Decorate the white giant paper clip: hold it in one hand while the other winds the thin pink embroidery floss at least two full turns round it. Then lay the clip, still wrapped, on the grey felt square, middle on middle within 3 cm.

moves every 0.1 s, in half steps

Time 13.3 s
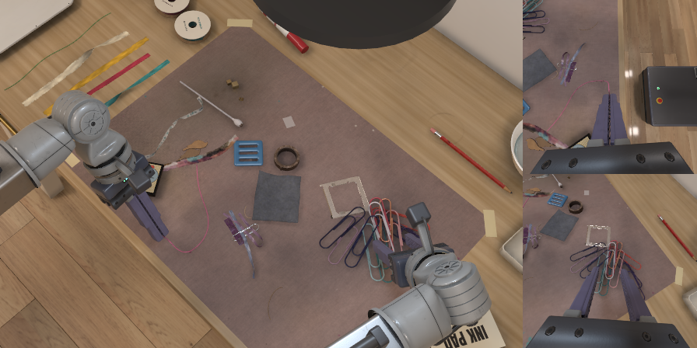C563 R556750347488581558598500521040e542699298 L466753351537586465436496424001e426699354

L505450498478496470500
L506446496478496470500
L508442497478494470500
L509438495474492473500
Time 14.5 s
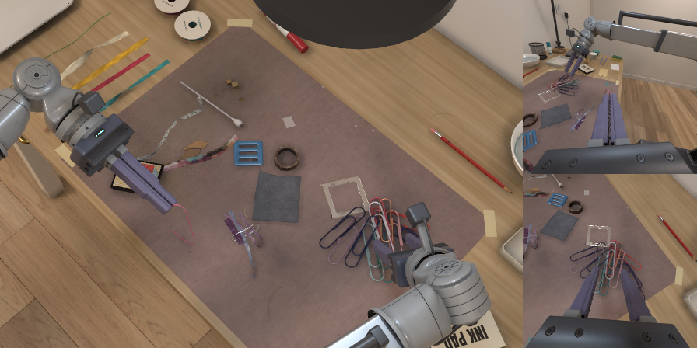C563 R556750347488581558598500521040e542699298 L474720347574532441445478420001e413699364

L517434489463494490500
L514436491465494491500
L514436492465496491500
L509438493467498491500
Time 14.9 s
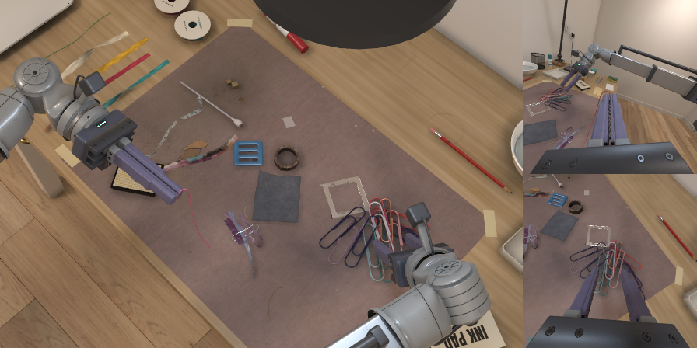C563 R556750347488581558598500521040e542699298 L477707345578513438447461425001e414699363

L506440496469498490500
L501444496475498488500
L501446498480500486500
L500454500484500487500
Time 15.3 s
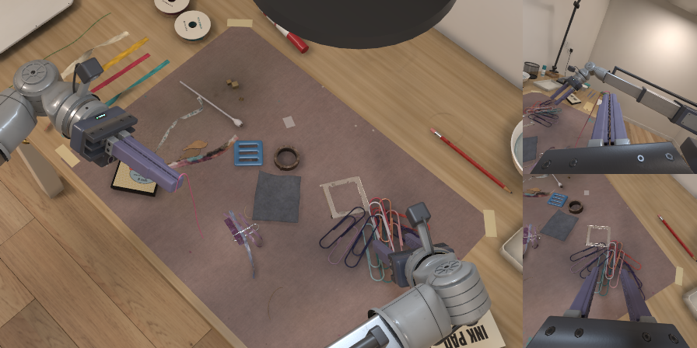C563 R556750347488581558598500521040e542699298 L478695344578493438444451434001e415699363

L500464500489500489500
L498478499
hold
hold
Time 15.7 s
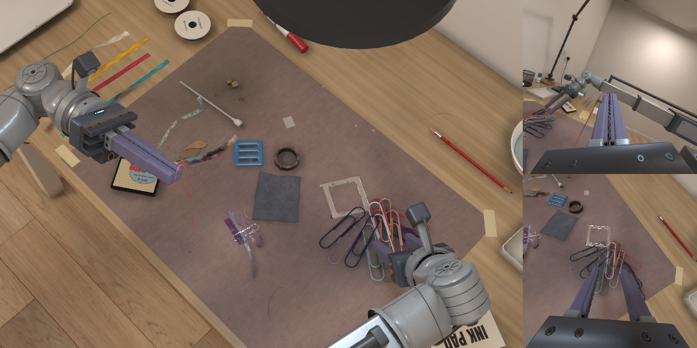C563 R556750347488581558598500521040e542699298 L479691345578486439441450436001e415699363

L500498500500500500500
hold
hold
L498498499
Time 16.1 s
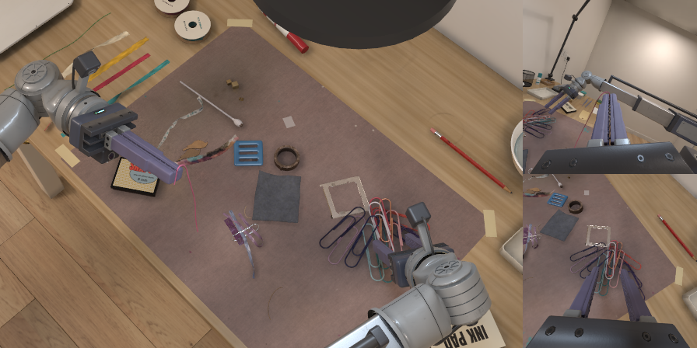C563 R556750347488581558598500521040e542699298 L479691345578486439441450437001e415699363

hold
hold
hold
hold
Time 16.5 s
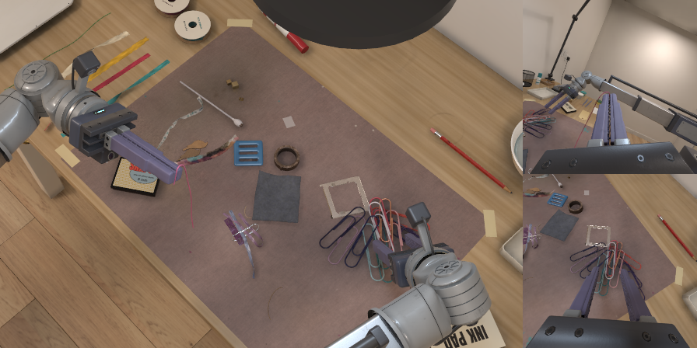C563 R556750347488581558598500521040e542699298 L479691345578486439441450437001e415699363

hold
hold
hold
hold
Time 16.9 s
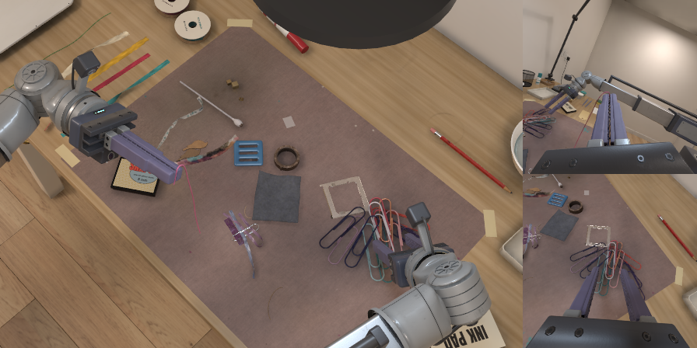C563 R556750347488581558598500521040e542699298 L479691345578486439441450437001e415699363

hold
hold
hold
hold
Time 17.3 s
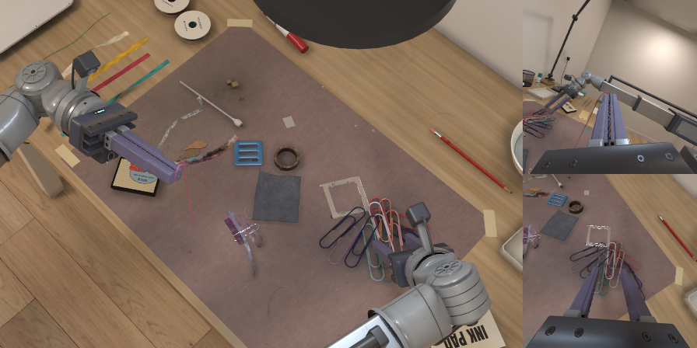C563 R556750347488581558598500521040e542699298 L479691345578486439441450437001e415699363

hold
hold
hold
hold
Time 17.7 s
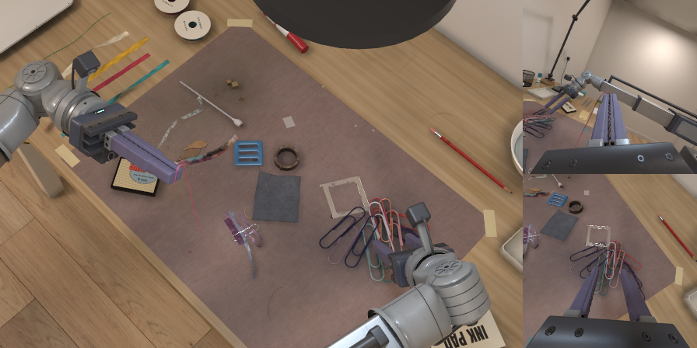C563 R556750347488581558598500521040e542699298 L479691345578486439441450437001e415699363

hold
hold
hold
hold
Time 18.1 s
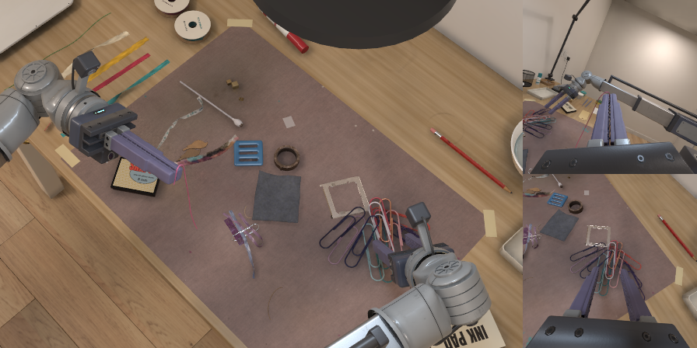C563 R556750347488581558598500521040e542699298 L479691345578486439441450437001e415699363

hold
hold
hold
hold
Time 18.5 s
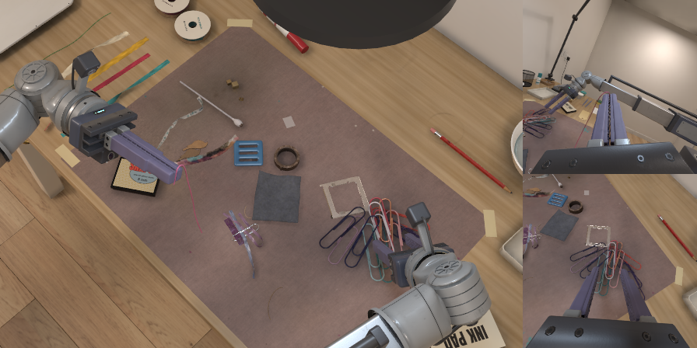C563 R556750347488581558598500521040e542699298 L479691345578486439441450437001e415699363

hold
hold
hold
hold
